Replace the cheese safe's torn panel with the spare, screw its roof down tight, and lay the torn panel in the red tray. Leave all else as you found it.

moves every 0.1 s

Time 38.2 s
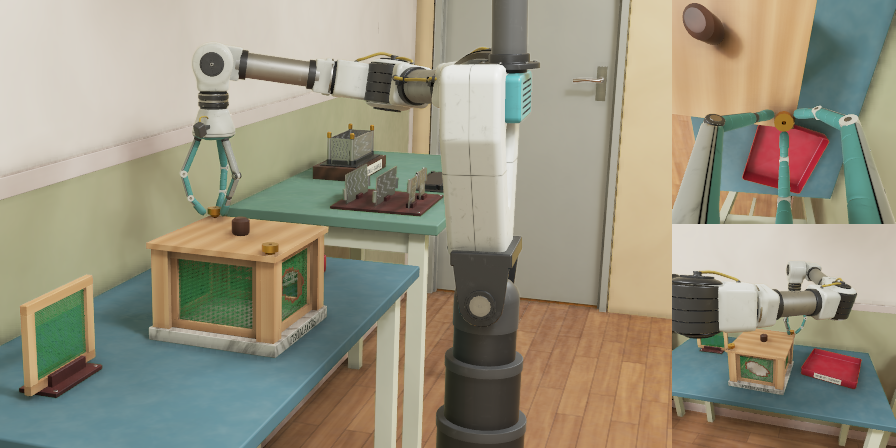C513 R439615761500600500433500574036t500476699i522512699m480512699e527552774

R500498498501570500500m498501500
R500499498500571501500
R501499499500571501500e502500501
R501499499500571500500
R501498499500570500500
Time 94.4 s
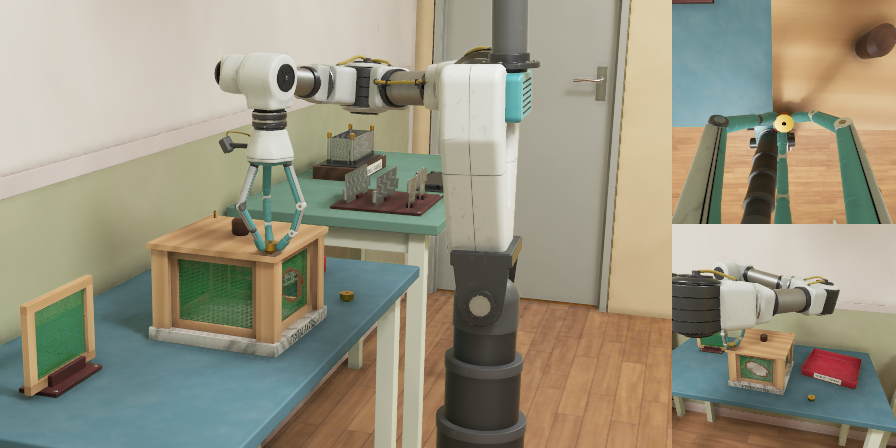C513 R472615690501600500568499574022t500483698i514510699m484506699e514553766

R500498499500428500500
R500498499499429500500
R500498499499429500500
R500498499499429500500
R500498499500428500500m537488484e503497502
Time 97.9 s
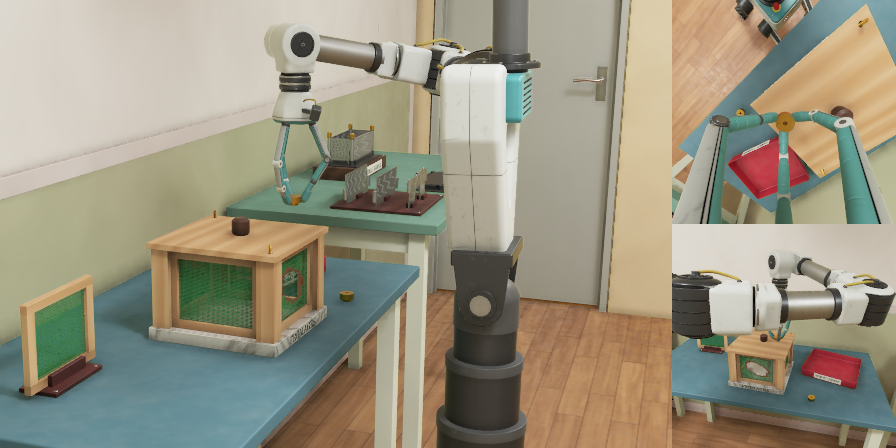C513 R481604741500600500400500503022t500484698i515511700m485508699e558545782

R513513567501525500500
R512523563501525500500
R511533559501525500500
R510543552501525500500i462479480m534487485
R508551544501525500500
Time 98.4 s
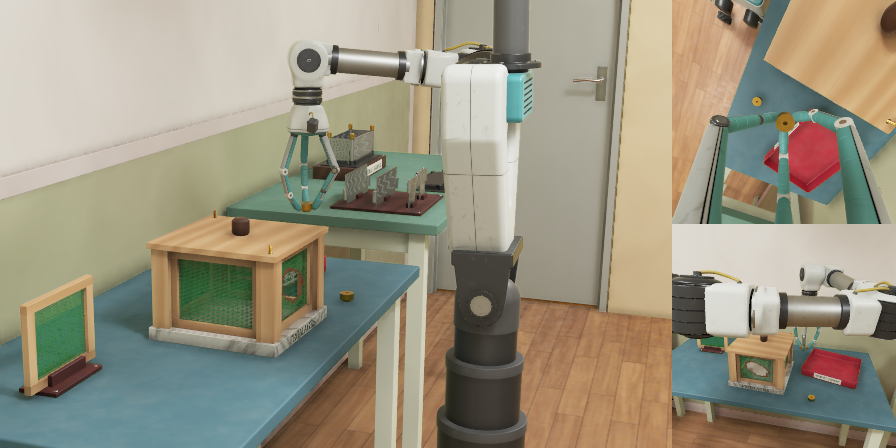C513 R485615768501600500408501539022t500484698i515511700m485508699e573547782

R507558536501525501500
R506562527501525501500
R505562519501524501500
R504559512501522500500
R502552507501519500500
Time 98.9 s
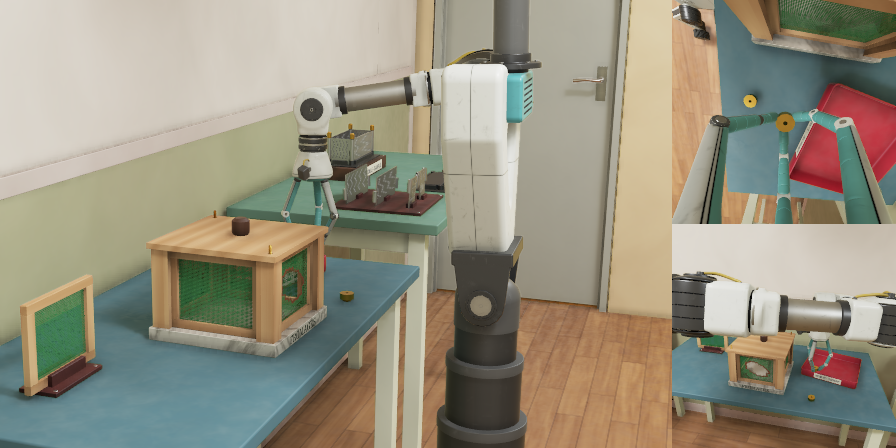C513 R488640780500600500427500568022t500484698i515511700m485508699e575550782

R501544504500516500500
R501534501500512501500
R501525500500509501500e495503500
R501516499501506501500
hold
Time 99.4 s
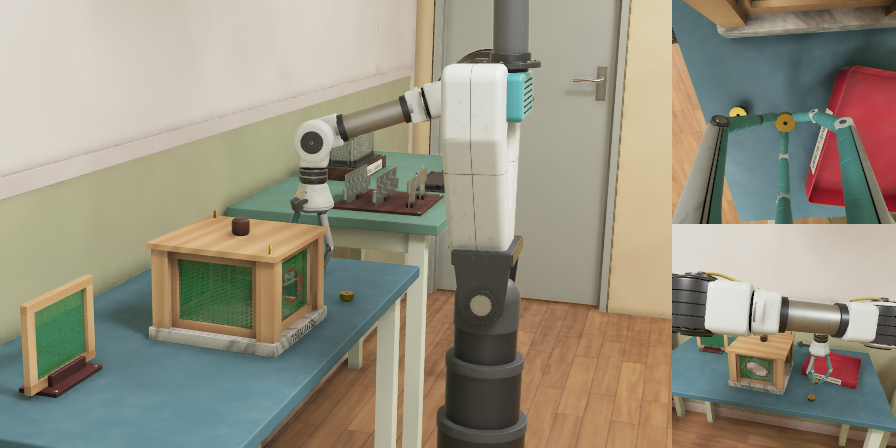C513 R488655781500600500440500580022t500484698i515511700m485508699e572553782

hold
hold
hold
R500504498
R500510498t500521492m535488485
R501513499
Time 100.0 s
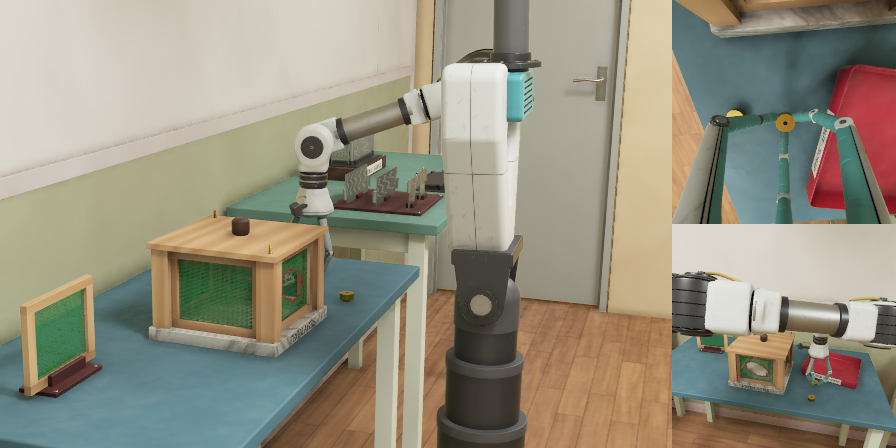C513 R488658781500600500441500581022t500484698i515511700m486508699e571553782

R501512499
R501508499
hold
R501501499
Rt501520493i461479479
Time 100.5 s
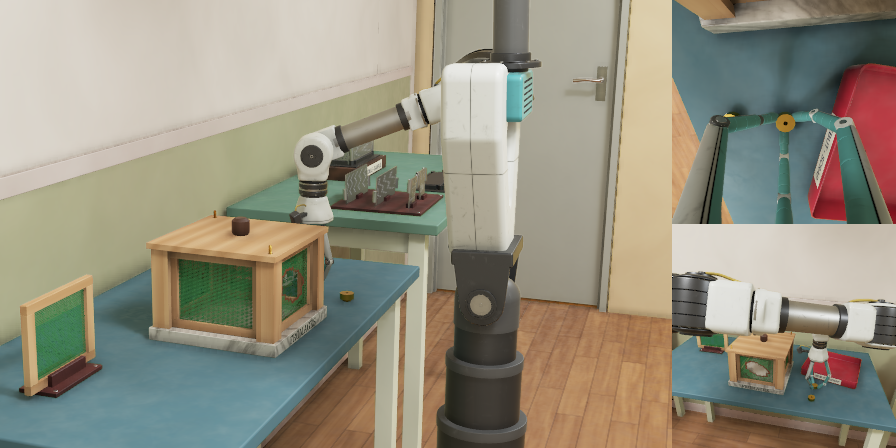C513 R488662781500600500441500581022t500484698i515511700m486509699e570554782

hold
hold
hold
Rt500515495i470484486m526490490
R500498499t500505498i489494496m509497497
R500497499t500499500i501500500m499500500
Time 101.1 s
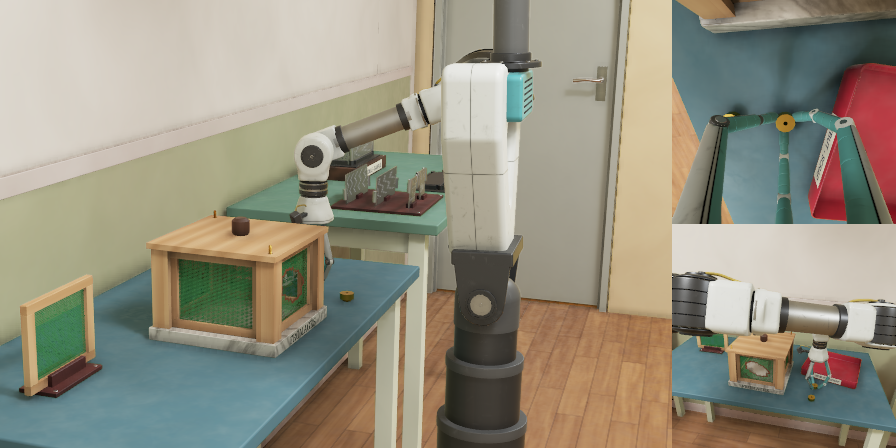C513 R488662781500600501441500581023t500483698i516512700m485509699e570554782

R500496499t500499500i501501500m499501500
R500491498t500498500i501501500m499501500
R501485498500501500500t500498500i501501500m499501500
R501473498500504500500t500494501i505502500m495503500
R500461498500507500500t500488501i509504500m490505500
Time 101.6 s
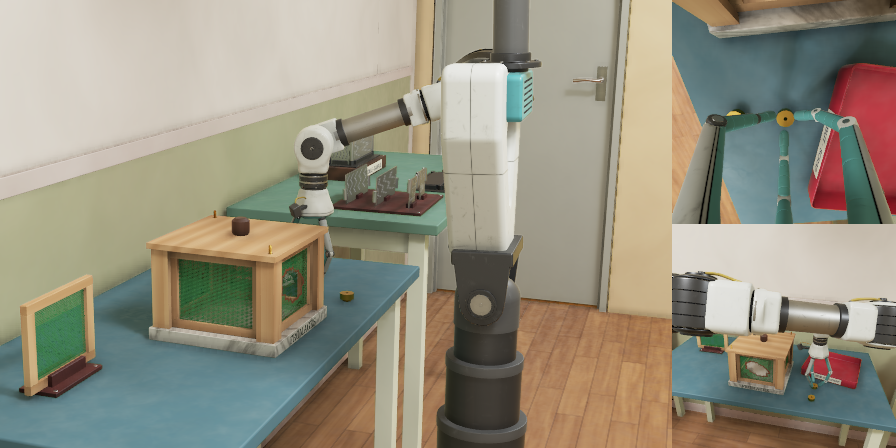C513 R488656781500600500443500582034t500478699i520514700m481512699e572553782

R498448496500513500500i508503499m491505500
R497439493500518500500
R495434488500521500500
R493433483500522500500
R489434477500523500500
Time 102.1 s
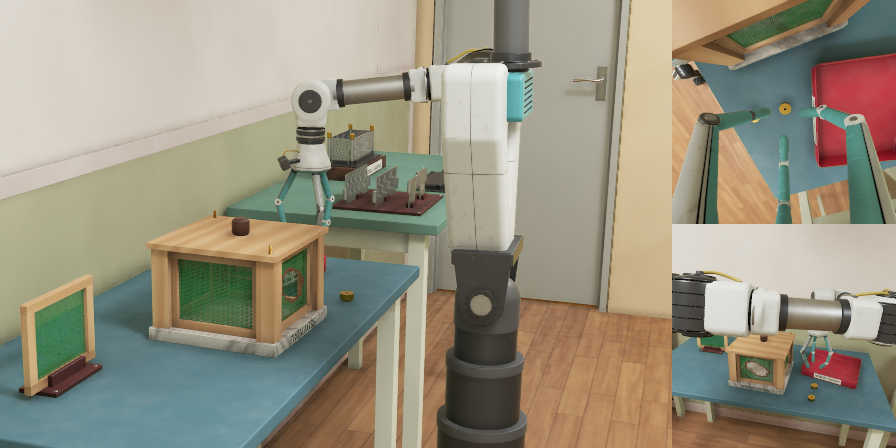C513 R485631777499600500467499594050t500469699i527516699m473516699e575549782

R485437472500523500500t500499500i500499500
R481442465500523499500
R479447459500523499500e469493501
R476453454500523499500
R473458450500524500500
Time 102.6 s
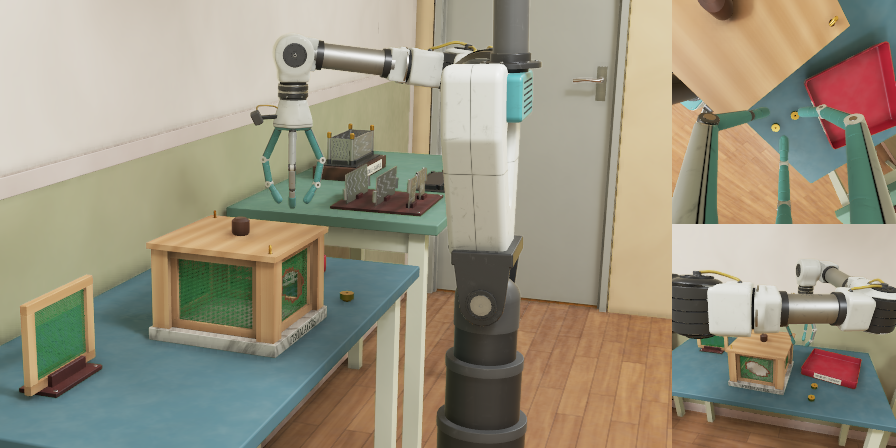C513 R477608762500600500500500600050t500468699i527516699m473516699e564546782

R471464447500524500500
R470469444500523500500
R470472443500523500500
R470475444500523500500
R472480447500521500500e452491486
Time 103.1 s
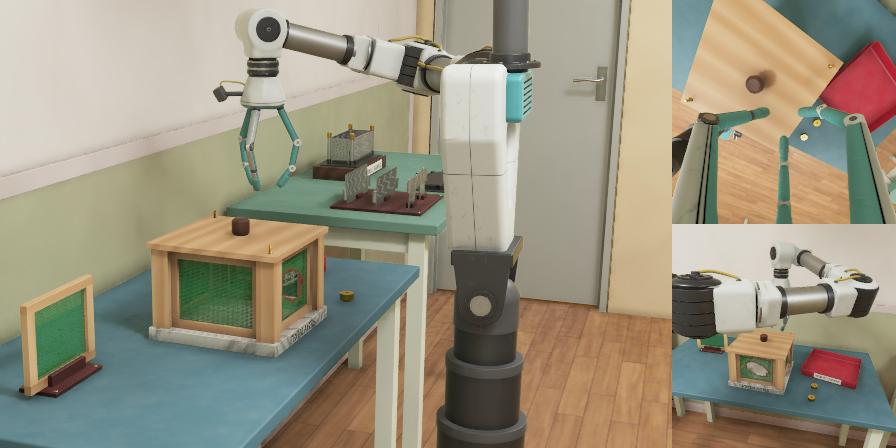C513 R463596739500600500534499594050t500468699i527516699m473516699e542544779

R474488451500519500500
R479499460500516501500
R484509469500514501500
R491514481499510501500
R496516490499506500500
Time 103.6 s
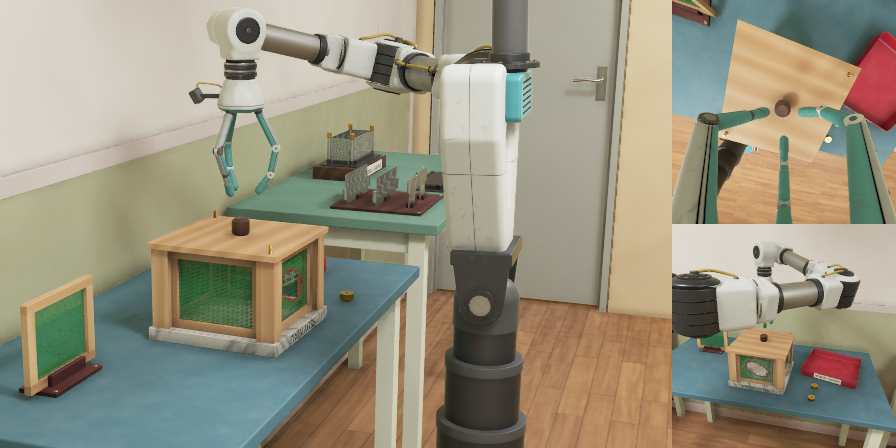C513 R455598726500600500552500585050t500468699i527516699m473516699e527543774

R500513496
R501510498500501500500
hold
hold
hold
hold
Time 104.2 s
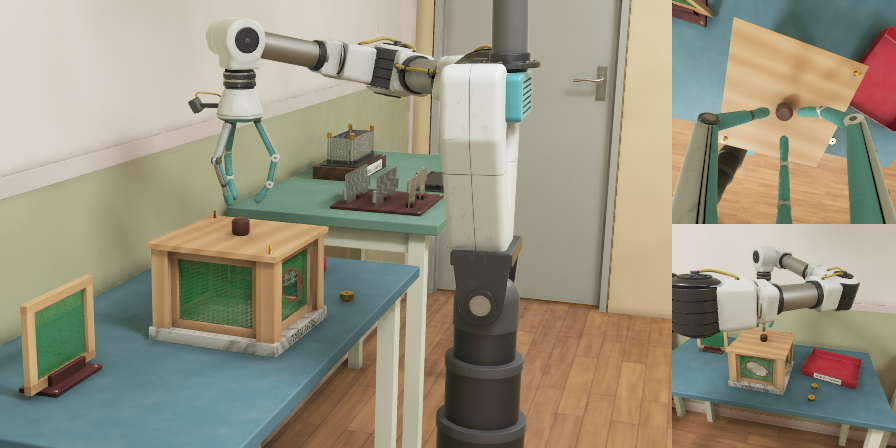C513 R455601725500600500554500584050t500468699i527516699m473516699e527545774

hold
R501506499t500502500i498499500m502499500
R501514499i496498500m504498500
R501522499t500511497i486492496m515491496
R501525499t500500501i499500500m501499500
R500523499t500509498i490494497m510494497
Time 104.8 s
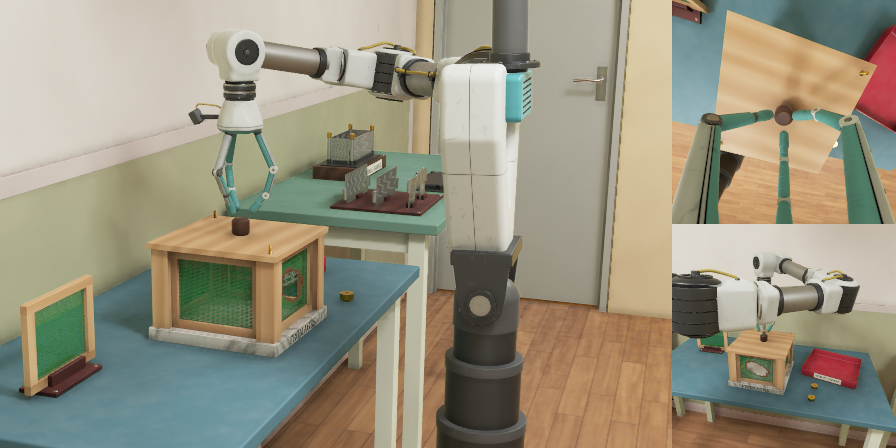C513 R455608725500600500554500584030t500476698i518510697m483510697e528547774

R501519499t500496502i507504503m493504503
R500513498m495503502
R501510498i508504502m492505502
Rm497502500
Ri501500500
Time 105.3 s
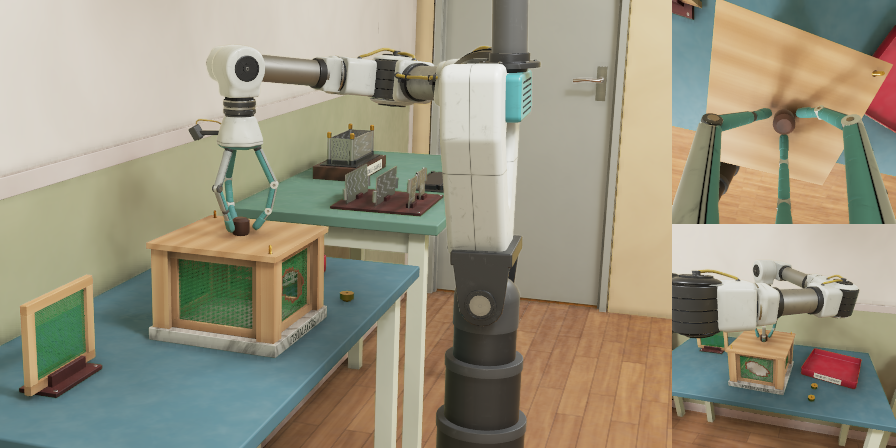C513 R455614725500600500554500584044t500472700i525514699m475514700e529550774

hold
hold
Rt500505500i495498500m504497500
hold
Rt500505500i495498500m504498500
Rt500505500i496497500m505498500
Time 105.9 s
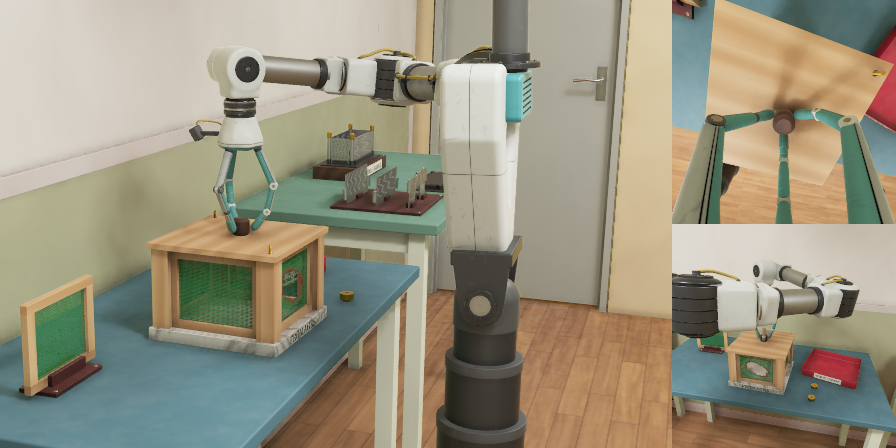C513 R455614725500600500554500584035t500477700i520512700m479512699e529550774

Rt500505500i496497500m504498500
Rt500501500i496497500m504497500
Rt500502499i498499499m502499499
Rt500515495i482489493m517490493
Rt500529489i467481484m533481485
Rt500537484i457475476m543475477
R500496499
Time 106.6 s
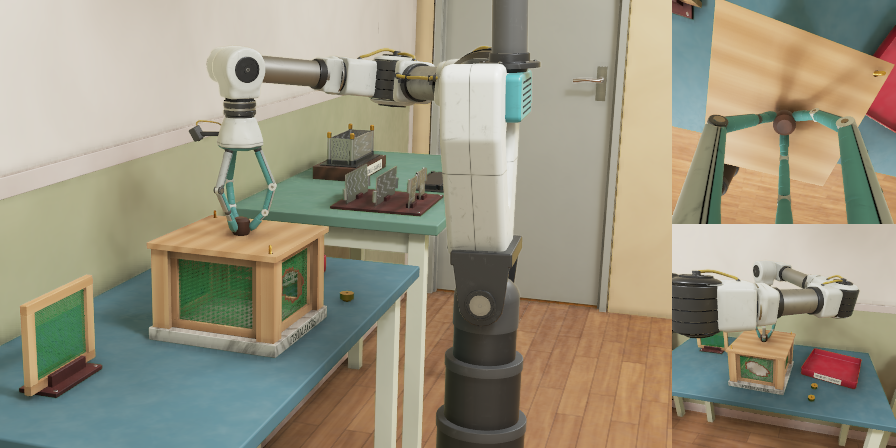C513 R455614725500600500554500584026t500481698i517511699m483510699e529550774

R500492499t500534486i458474477
R500486498
R501481498i458473477
R501474495
R500467490
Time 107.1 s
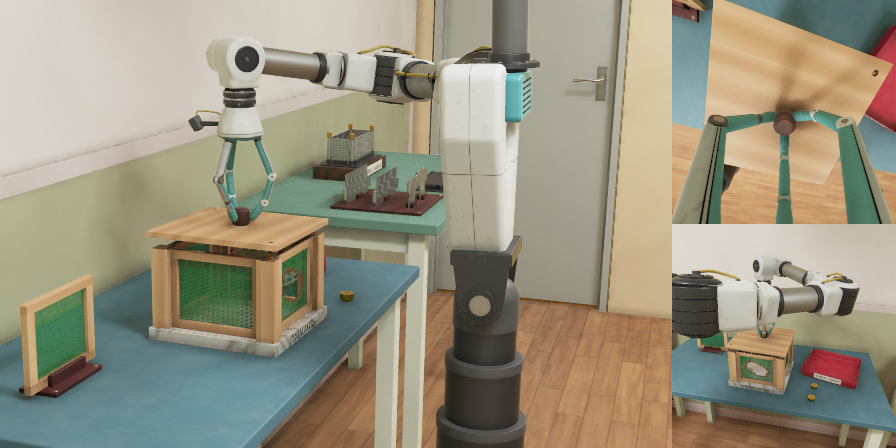C513 R455608725500600500554500584026t500482698i517511699m483511699e528548774

R498464478
R496466461
R494471445e463487480
R492474435e458486475
R492477432
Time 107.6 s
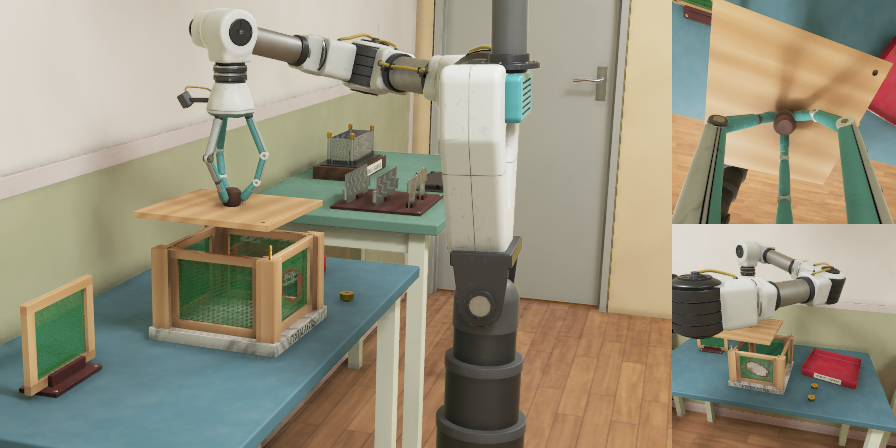C513 R452596706500600500554500584026t500482698i517511699m483511699e516543768

R492478431e457483468
R492480430e459476465
R492482430
R492489430
R492500431
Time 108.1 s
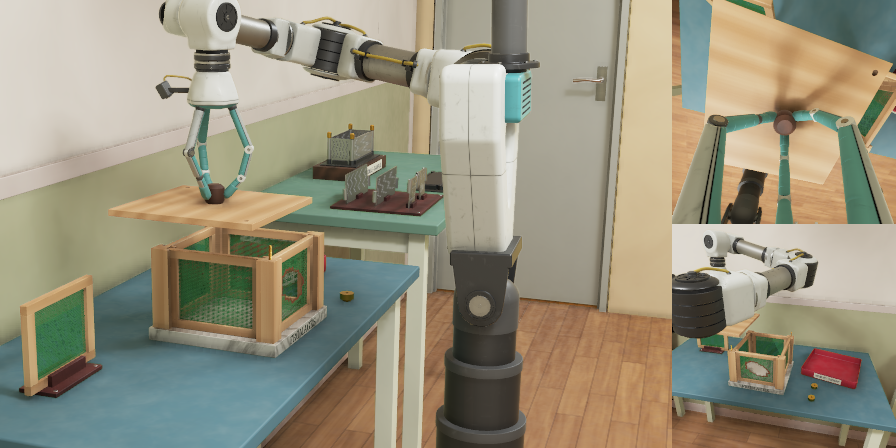C513 R448590678500600500554499584026t500482698i517511699m483511699e497535752

R492515434
R493530441
R494543450
R496553459
R497559468
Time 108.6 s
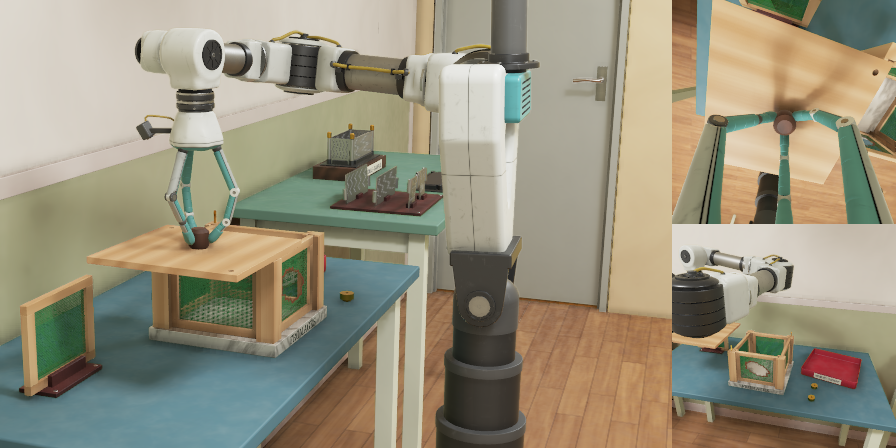C513 R445606656501600500554499584026t500482698i517511699m483511699e484540736

R498563475
R499566482
R499566486t500532487i458473476m542475476
R500564490
R500558493
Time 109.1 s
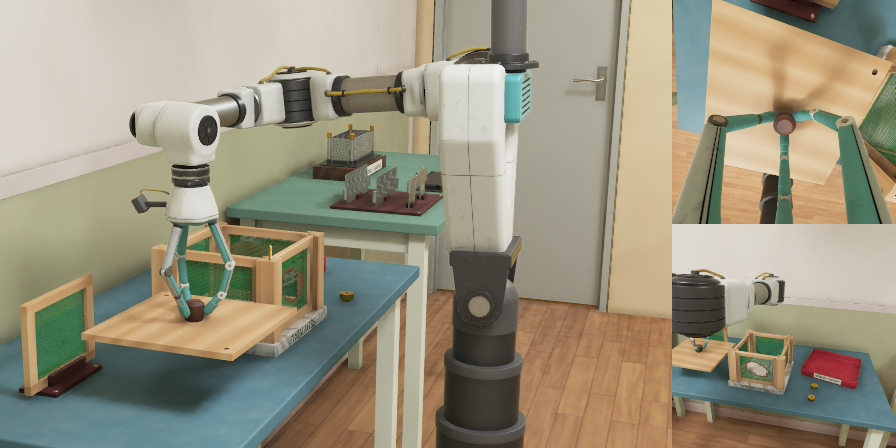C513 R444634649501600500554500584026t500481698i517510699m484511698e481555730

R501551495
R501542497
R501533498
R501524498
R501515499
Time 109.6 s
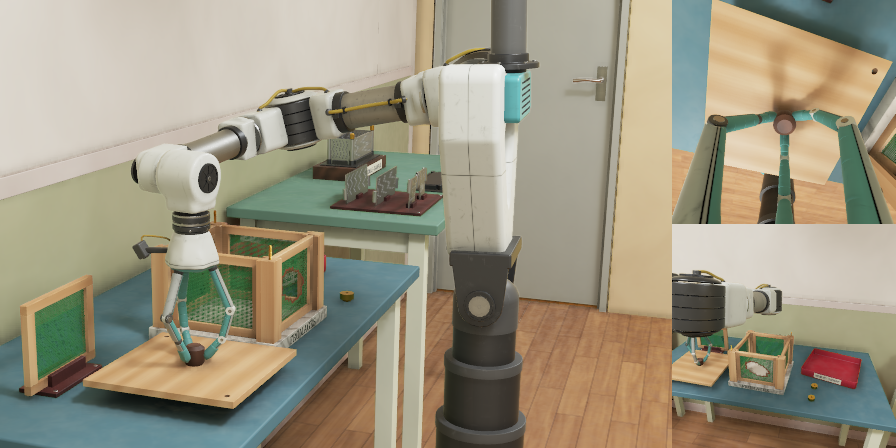C513 R444651648501600500554500584026t500481698i517510699m484511698e482565728

R501507499
hold
hold
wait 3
Ri457474476m542474477
hold
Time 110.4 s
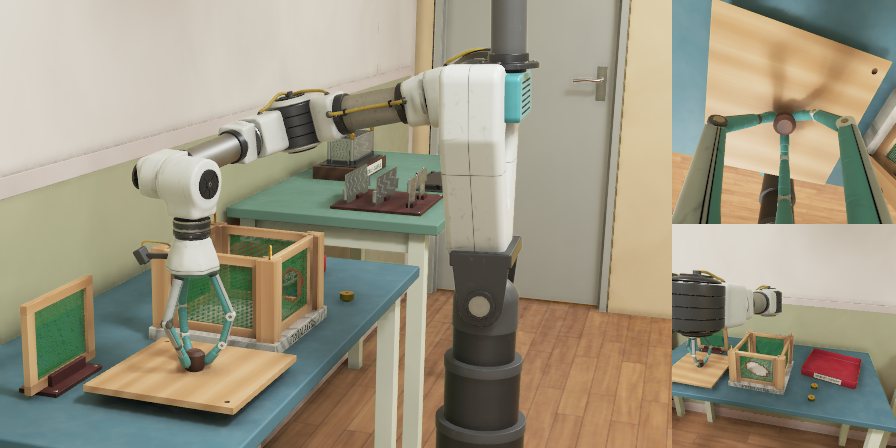C513 R444652648500600500554500584026t500481698i517510699m484510699e482566727

hold
R501503500
R501509500
R501512500
R500511499
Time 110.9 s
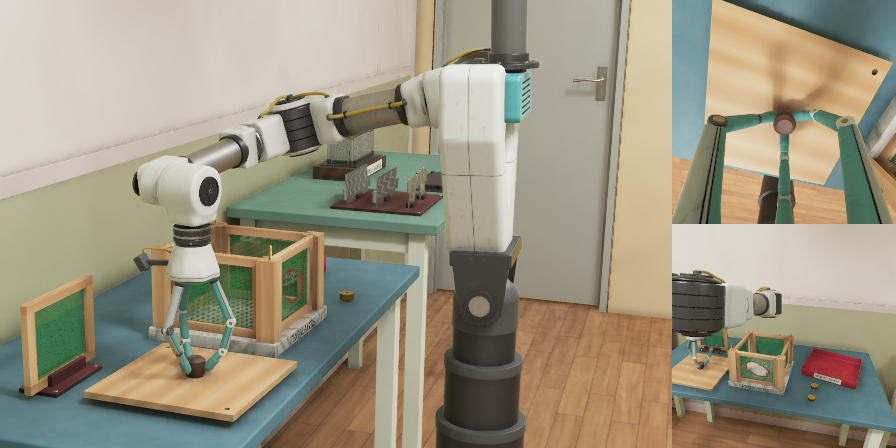C513 R444656649500600500554500584026t500481698i517510699m484510699e482567727

R500507498
R500504498
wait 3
Rt500525492i466480484m532480485
Rt500508498i488493496m512493496
R501497499t500499500i501500500m499500500
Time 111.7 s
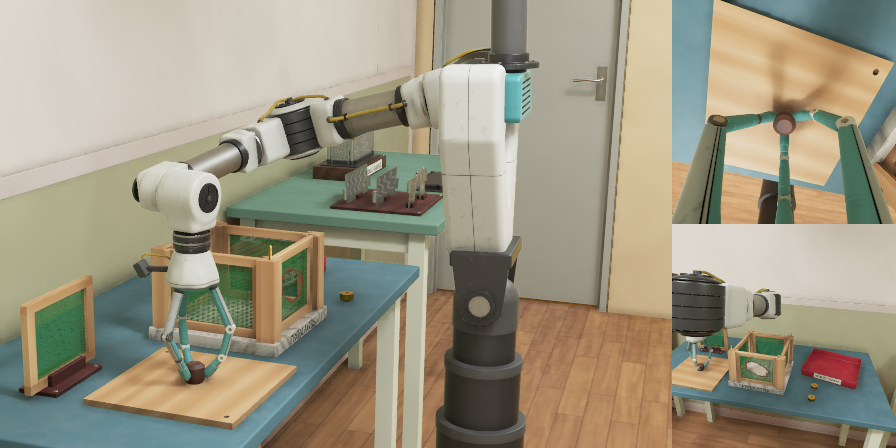C513 R444658648500600500554500584027t500481699i517511699m483510699e482569727

R501496499t500499500i501501500m499501500
R501492499
R501486499500501500500
R501475500500504500500
R501464500500508500500t500501499e498480506
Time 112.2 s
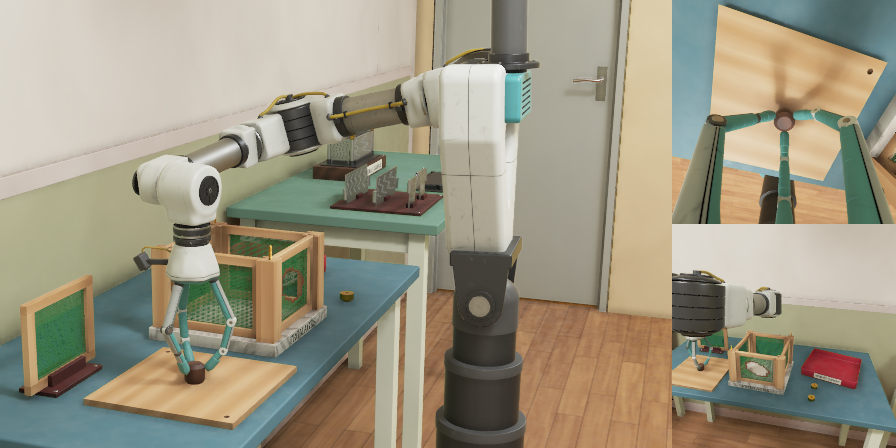C513 R444654648500600500555500584031t500479699i519512699m482512699e482567727

R502452502500513500500
R504444505501518500500t500499500i501500500m499500500
R507440510500521500500t500498501
R510439515500523500500t500497501
R514442523500523500500t500498501i501500500m499500501
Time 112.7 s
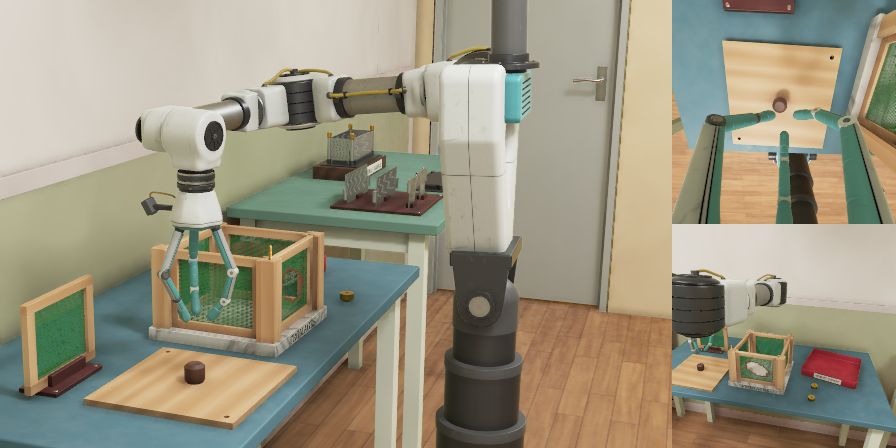C513 R446631651500600499574501567032t500478699i519512699m481512699e483555733

R517446529501524500500
R521453536501524499500
R524459541500524499500
R526466546500523499500
R528473550500523499500
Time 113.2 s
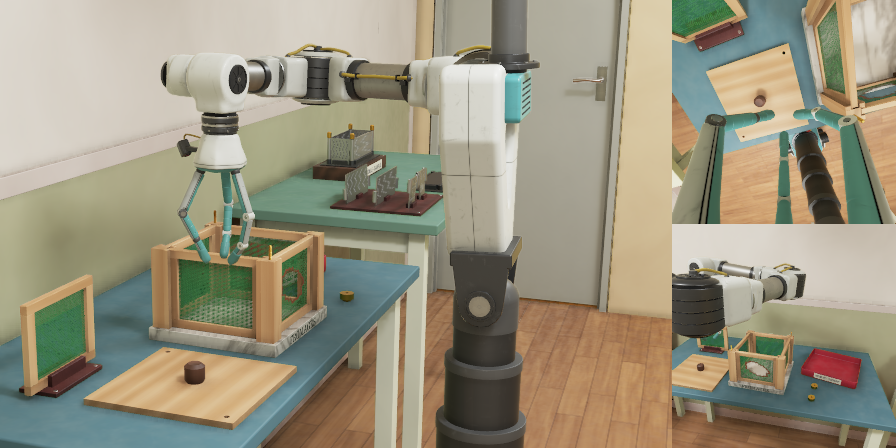C513 R454612667499600499593501538034t500477699i520512699m480512700e492546747

R530480552501523500500
R531485553501524500500
R531488554501524499500
R531491554500524499500e557495542
R530492554500523499500
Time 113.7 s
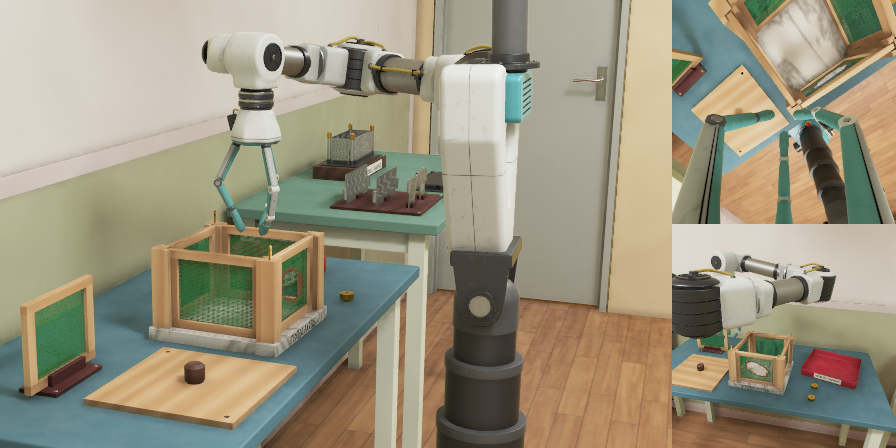C513 R467606690499600500600501504034t500477699i520512699m480512700e512544766

R530492552500522500500
R528493548501521499500
R525495543501519499500
R521499537501516499500
R517503530501513500500
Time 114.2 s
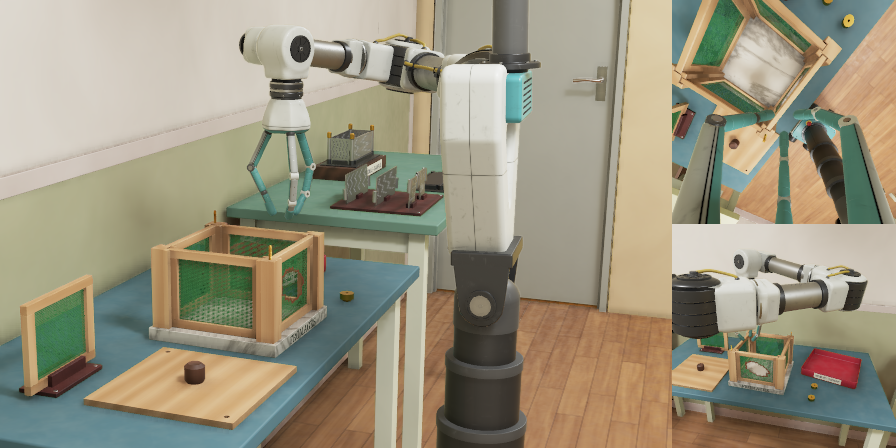C513 R478604710500600500597500475034t500477699i520512699m480512700e535543777

R512507519500510500500
R507510510500506500500
R503510503
R501509500
hold
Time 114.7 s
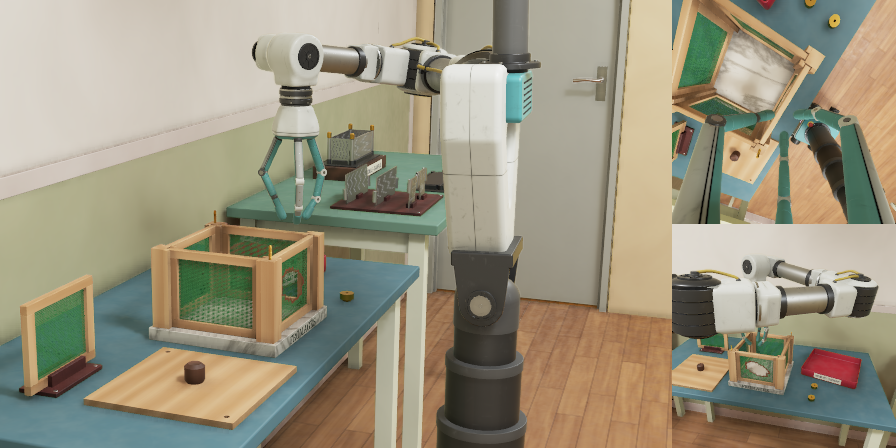C513 R481608716500600500594500466034t500477699i520512699m480512700e542545779

hold
hold
R501499499
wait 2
R501504498t500501500i499499500m502499499
R501511498t500508498i490494497m511493496
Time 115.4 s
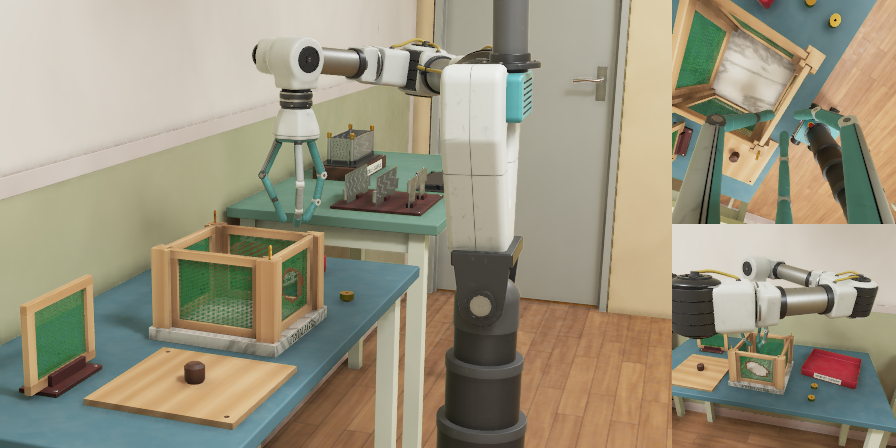C513 R481609716500600500594500466032t500477699i520511699m481511699e542545779

R501520498t500502500i499499500m502499500
R501525499t500506498i493496498m507496498
R501526499t500497501i504502502m495503502
R500523499
R500518499
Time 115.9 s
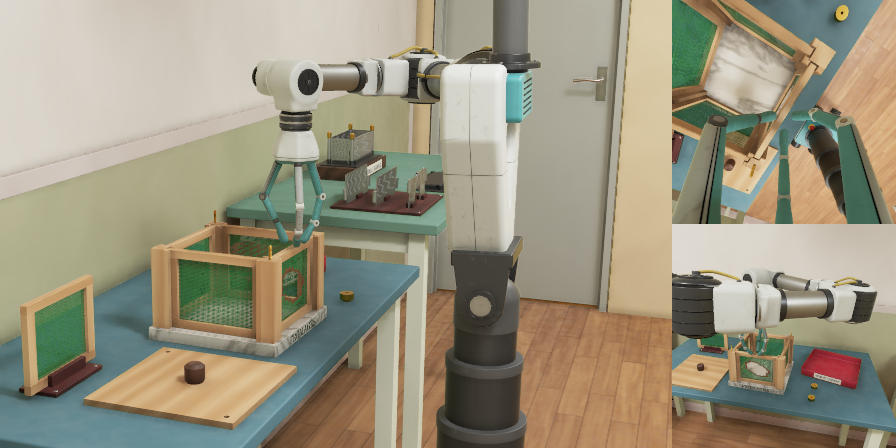C513 R481619716500600500594500466027t500479699i517510699m483510699e543549779

R500514498
R501510498
R501507498e504500501
Re504499501
hold
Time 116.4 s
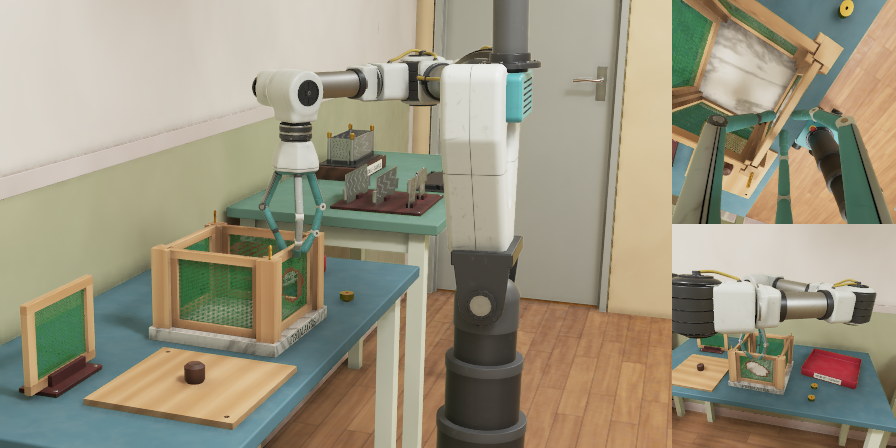C513 R481623716500600500594500466029t500479699i518510700m482510699e543550779

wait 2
Rt500504500i495498500m504498500
hold
Rt500504500i495498500m504498500
Rt500504500i496497500m504498500
Rt500504500m504498500
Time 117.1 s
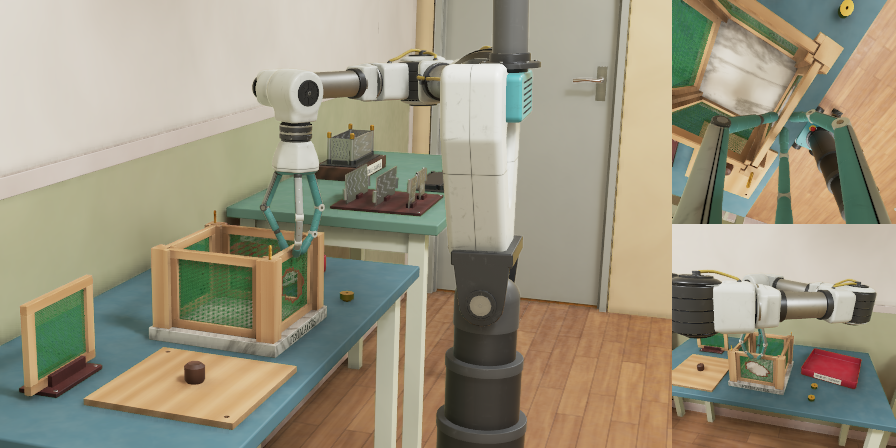C513 R481623716500600500594500466018t500484699i512508700m487508699e543550779

Rt500501500i500499500m500499500
R501499499t500512496i485491494m514491494
Rt500523490i471483485m528483486
R501497499t500530486i465479479m534479480
R501493499t500529487i476481485m525481485
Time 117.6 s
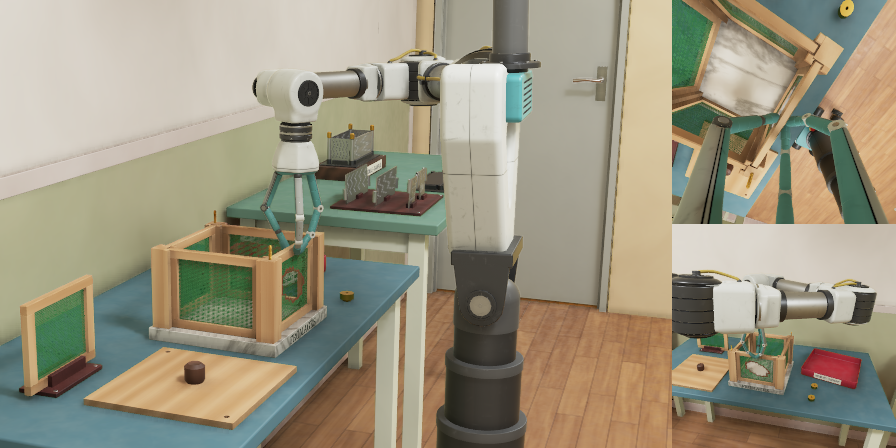C513 R481623716500600500594500466005t500486698i503505697m496505697e543550779

R501486498t500528488i476480486m524481486
R501480498t500530487i470479481m530480482
R501470498t500531487i469479481m531479482
R501459498
R501448498t500530487m530479482
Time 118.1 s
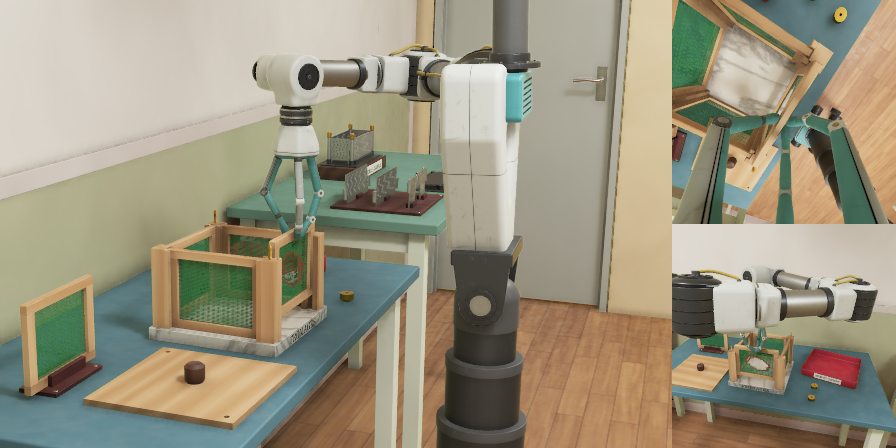C513 R481614716500600500594500466005t500487698i503506697m496506697e543547779

R501439498e498477499
R501433499t500529488i470479482m529480483
R501430499i471479482
R500432503501501500500
R497437511502501502500i471480483m528480483
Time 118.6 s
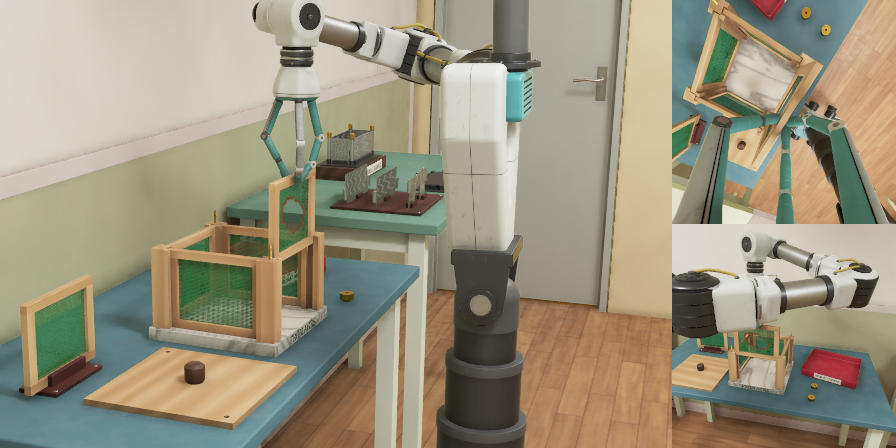C513 R481587716499600500594501466005t500487698i503506697m496506697e540537778

R494450525503502504500
R490467542505502507500t500528488
R487481556506503509500i472480483
R485490562506503510500
R484494564506503510500t500529488i471479483
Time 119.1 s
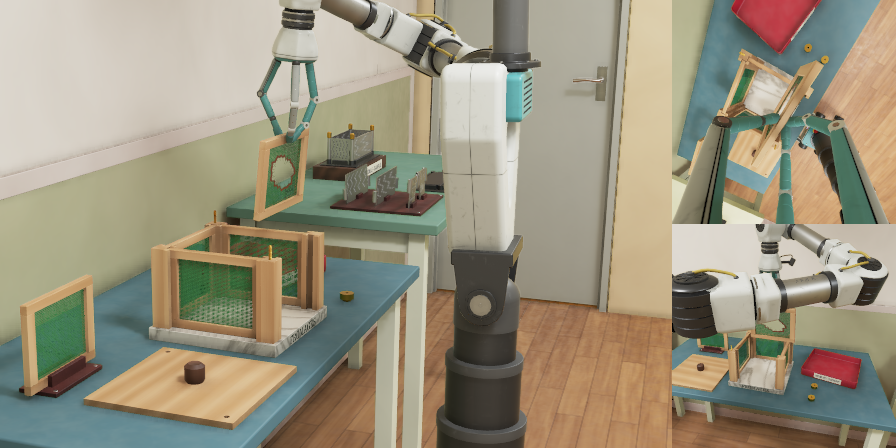C513 R476574734490599506592512463005t500487698i503506697m496506697e548534780

R484495564506503510500i471479482m529480483
R484495565507503510500
R484495564507503510500
R484496564506503511500i471480483
R484498564506503511500m528480483
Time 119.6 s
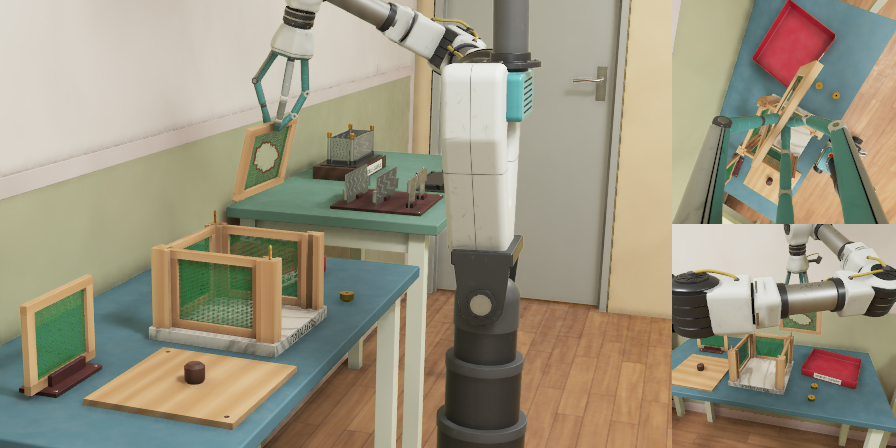C513 R468572763477596514588527461005t500487698i503506697m496506697e561537782

R485502564506503511500t500528488
R485506564506503511500i472480483
R485513562506503511500
R485521560506503511500i471480483
R486530555506503511500t500529488i471479482m529480483
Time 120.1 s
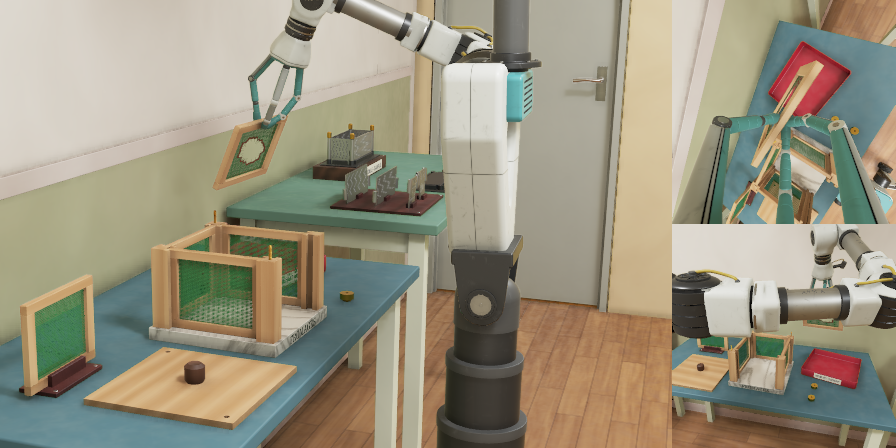C513 R460576791463590523581543460005t500487698i503506697m496506697e570540782

R488539551506503511500
R490548544505503511500
R493555536505503511500
R495559528505503512500i471480483m528480483
R496561520505502511500
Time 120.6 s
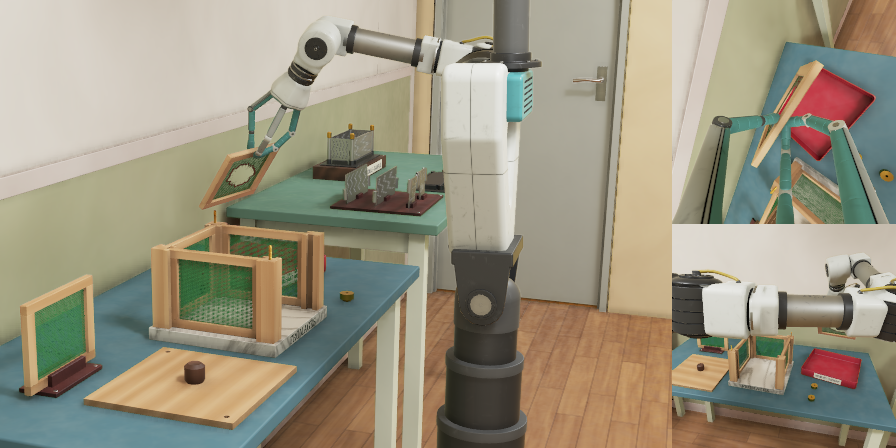C513 R455596810451582531571558460005t500487698i503506697m496506697e579544781

R498559513505502511500t500528488
R499555508504501510500i472480483
R501548503503501508500
R501540500503501507500
R501531499502501505500t500529488i471479482m529480483
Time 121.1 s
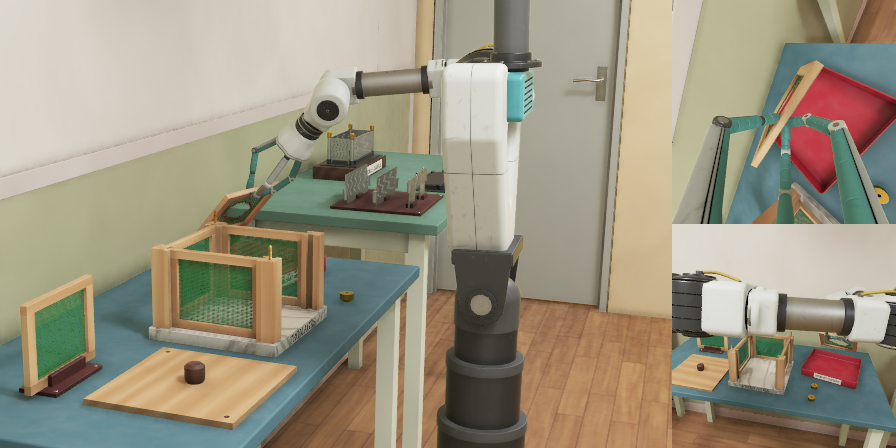C513 R454618815442573537562569462005t500487698i503506697m496506697e583546781

R501522498
R501513498
R501506498501500501500
Ri471479483
Rm528480483
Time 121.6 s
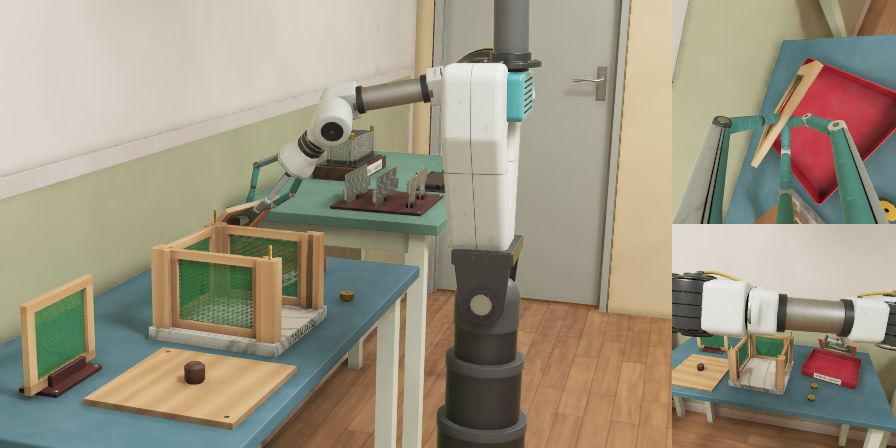C513 R454625815440571538560571463005t500487698i503506697m496506697e583547781

R501498499500500500500t500528488i472480483
Rm528481484
hold
R500499498m528480483
R500504498
